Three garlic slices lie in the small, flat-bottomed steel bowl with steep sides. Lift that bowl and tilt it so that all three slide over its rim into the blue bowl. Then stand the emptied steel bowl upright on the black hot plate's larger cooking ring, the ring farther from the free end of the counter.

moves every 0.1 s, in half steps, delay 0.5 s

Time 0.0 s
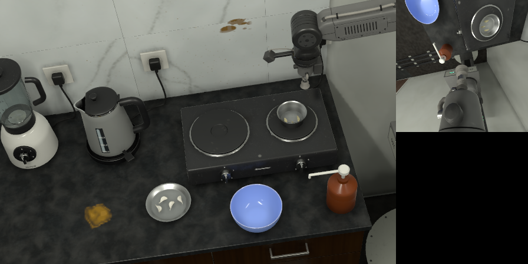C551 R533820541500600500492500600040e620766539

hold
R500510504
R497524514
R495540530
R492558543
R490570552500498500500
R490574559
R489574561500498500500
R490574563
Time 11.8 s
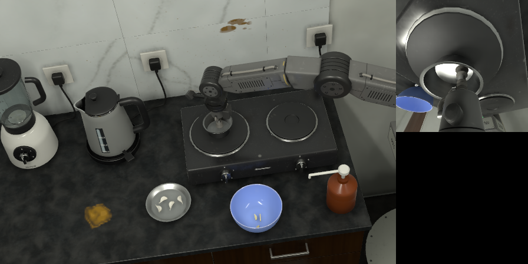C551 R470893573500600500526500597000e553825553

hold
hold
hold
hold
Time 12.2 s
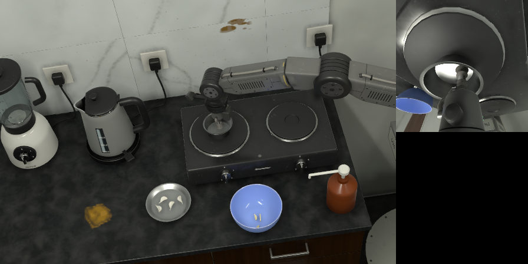C551 R470894573500600500526500597000e553826553

hold
R500490500
R500474500
R502454499
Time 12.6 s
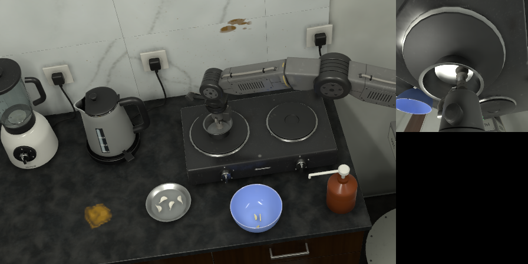C551 R470895573500600500526500597040e553826553

R504438498
R510424498
R520418496
R538420492
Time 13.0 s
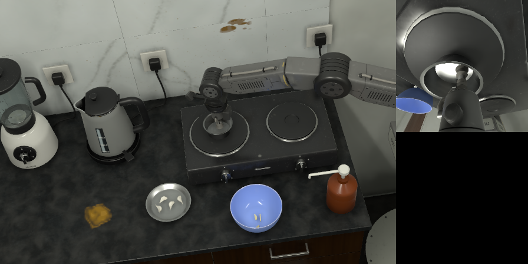C551 R470893573500600500526500597040e553825553

R551430491
R554448490
R550464490
R538476492
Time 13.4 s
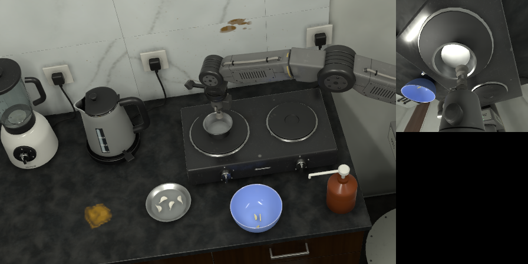C551 R471881572500600500526500597040e555819553

R526486495
R514494496
hold
hold
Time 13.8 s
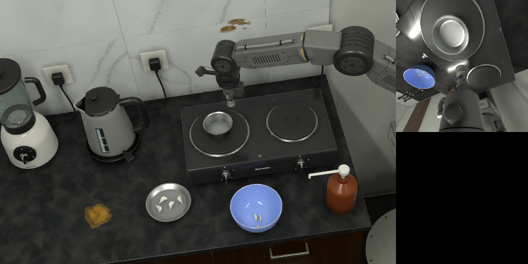C551 R481866571500600500526500597040e565801550

hold
hold
hold
hold
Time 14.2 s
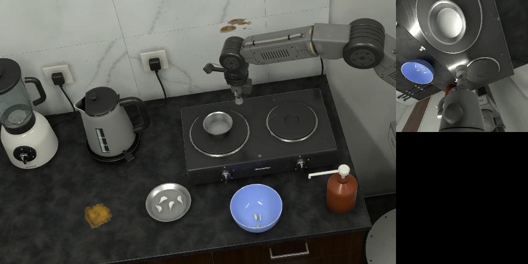C551 R487862569500600500526500597040e570794549

hold
hold
hold
hold
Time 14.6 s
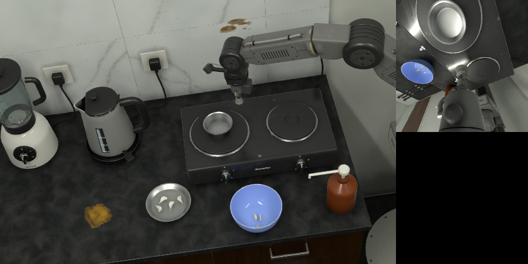C551 R487862569500600500526500597040e570794549

hold
hold
hold
hold
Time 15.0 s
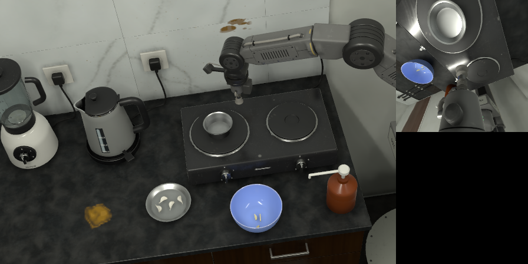C551 R487862569500600500526500597040e570794549

done
